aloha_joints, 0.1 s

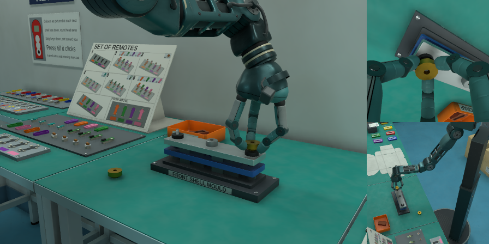R joints -38 25 64 -32 -85 -97, 454 248 98, -9 9 -99, -73 68 13, 23, tips 0 -21 151, 16 9 150, -17 10 151. Torso joints 834. Base. Camera 250 -390 313, 10 96 -25, 99 -11 0
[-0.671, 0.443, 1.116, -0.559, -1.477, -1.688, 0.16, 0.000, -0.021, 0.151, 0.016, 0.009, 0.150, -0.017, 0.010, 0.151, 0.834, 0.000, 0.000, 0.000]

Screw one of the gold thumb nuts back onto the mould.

[-0.663, 0.525, 0.978, -0.528, -1.692, -1.248, 0.06, 0.000, 0.008, 0.135, -0.013, -0.008, 0.128, 0.016, -0.009, 0.126, 0.834, 0.000, 0.000, 0.000]
